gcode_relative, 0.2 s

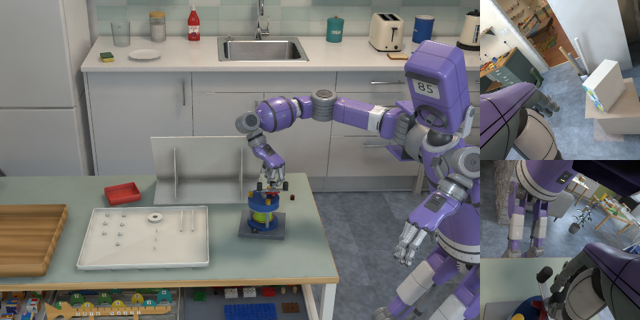R 482 -311 191, 0 0 -100, -60 80 0, 12, tips 15 33 124, 24 60 126, 6 60 124, -10 43 56. L 362 385 397, 0 0 -100, -94 -34 0, 96, tips 15 12 123, 21 -106 124, 4 -106 125, -13 -107 122. Base. Camera 1018 1305 1169, -22 -86 -47, -97 24 2

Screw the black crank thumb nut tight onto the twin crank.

T1 G91 G1 X0.0 Y0.0 Z-0.5 A0.0 B0.0 C0.0 S0.0
T1 M100 (thumb) 0.5 1.1 0.0
